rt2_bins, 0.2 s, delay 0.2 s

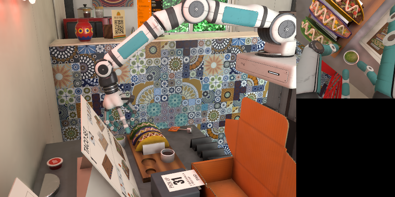R 690 -97 923, -23 7 -97, 94 -25 -24, 60, tips 0 -38 147, 112 -36 129, 22 30 146, -22 31 147, -112 -36 130. Base. Camera 819 860 1360, -23 -92 -32, -97 25 -2

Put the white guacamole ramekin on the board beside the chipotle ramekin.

0 129 127 126 128 128 128 159 128 128 128 128 128 128 128 128 128 128 128 128 128 128 128 128 128 128
